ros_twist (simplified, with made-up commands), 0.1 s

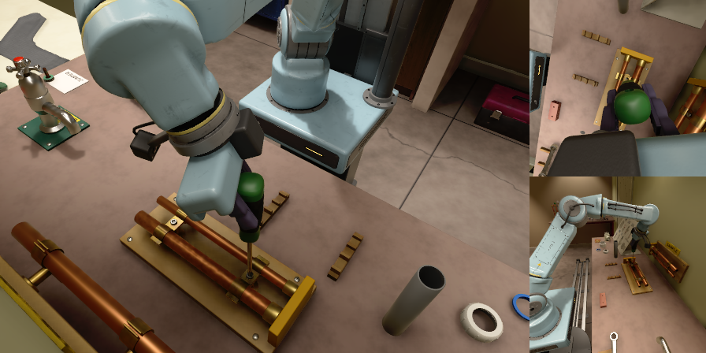R 581 240 218, -20 39 -90, 86 51 2, 31. Camera 783 395 530, -55 -37 -75, -59 81 3

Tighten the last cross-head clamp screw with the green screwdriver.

twist: {linear: {x: -0.016, y: 0.034, z: -0.005}, angular: {x: 0.02, y: -0.01, z: -1.72}}
gripper: {position: 0.019}
